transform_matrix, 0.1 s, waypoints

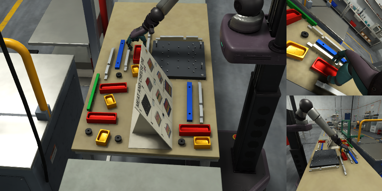R 566 -263 911, 0 0 -100, 100 3 0, 53, tips 15 13 124, 24 81 125, 6 81 125, -10 40 66, -21 39 60. Base. Camera 356 1291 2058, 9 -71 -70, -100 -9 -3
matrix: -0.027 1.000 0.003 0.566 1.000 0.027 -0.001 -0.263 -0.001 0.003 -1.000 0.911; gripper: 0.053; thumb: 0.015 0.013 0.124; index: 0.024 0.081 0.125; middle: 0.006 0.081 0.125; ring: -0.010 0.040 0.066; little: -0.021 0.039 0.060
base: 0.000 0.000 0.000

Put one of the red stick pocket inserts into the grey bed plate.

matrix: -0.027 1.000 0.003 0.566 1.000 0.027 -0.001 -0.263 -0.001 0.003 -1.000 0.903; middle: 0.006 0.081 0.126
base: 0.000 -0.001 0.000
